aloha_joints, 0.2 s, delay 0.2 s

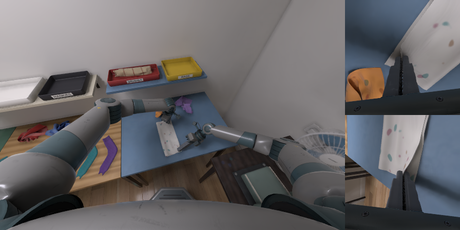R joints 40 38 -79 93 95 -49 16, 441 -51 24, -22 68 -71, 21 -67 -71, 2. L joints 65 10 -101 67 61 -65 -53, 672 31 26, 17 4 -98, -86 50 -13, 3. Torso joints 869. Base. Head 0 52. Camera 132 -1 807, 62 0 -79, 0 -100 0
[1.139, 0.172, -1.755, 1.165, 1.067, -1.143, -0.918, 0.02, 0.695, 0.658, -1.376, 1.617, 1.652, -0.862, 0.284, 0.01, 0.869, 0.000, 0.000, 0.000, -0.001, 0.902]

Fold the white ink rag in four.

[1.132, 0.141, -1.748, 1.097, 1.082, -1.131, -0.958, 0.21, 0.695, 0.654, -1.376, 1.618, 1.649, -0.861, 0.290, 0.12, 0.869, 0.000, 0.000, 0.000, -0.001, 0.901]
